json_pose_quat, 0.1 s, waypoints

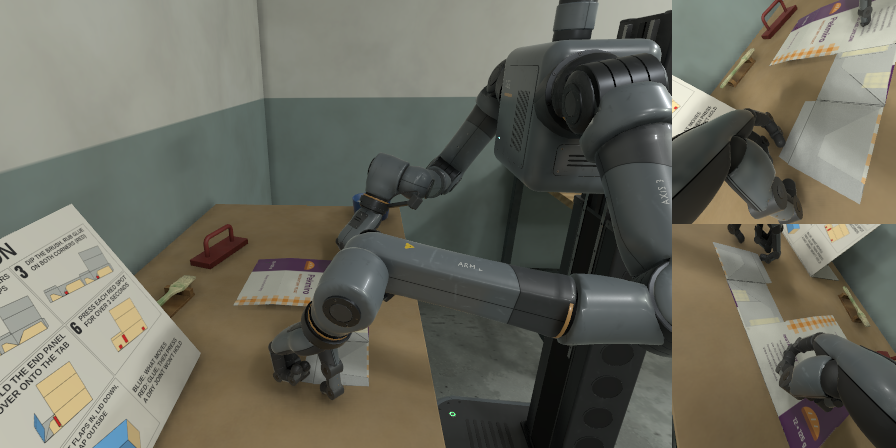R 411 66 24, -14 -12 -98, 76 62 -18, 0, tips 35 77 95, 30 110 121, 6 40 65, -13 37 59. L 465 388 2, -8 4 -100, -85 51 9, 26, tips 17 -18 108, 27 -77 109, 6 -44 75, -13 -40 67. Base. Camera 358 841 440, 13 -92 -37, -99 -14 -1
{"right": {"position": [0.411, 0.066, 0.024], "rotation": [0.038, -0.426, -0.900, 0.083], "gripper": 0.000, "thumb": [0.035, 0.077, 0.095], "index": [0.030, 0.110, 0.121], "middle": [0.006, 0.040, 0.065], "ring": [-0.013, 0.037, 0.059]}, "left": {"position": [0.465, 0.388, 0.002], "rotation": [0.024, 0.493, -0.869, -0.037], "gripper": 0.026, "thumb": [0.017, -0.018, 0.108], "index": [0.027, -0.077, 0.109], "middle": [0.006, -0.044, 0.075], "ring": [-0.013, -0.040, 0.067]}, "base": [0.000, 0.000, 0.000]}

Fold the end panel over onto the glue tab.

{"right": {"position": [0.411, 0.064, 0.019], "rotation": [0.041, -0.426, -0.899, 0.095], "index": [0.029, 0.110, 0.121], "ring": [-0.013, 0.037, 0.060]}, "left": {"position": [0.463, 0.389, 0.008], "rotation": [0.027, 0.492, -0.869, -0.040], "gripper": 0.025, "index": [0.026, -0.076, 0.110], "ring": [-0.013, -0.040, 0.068]}, "base": [0.000, 0.000, 0.001]}
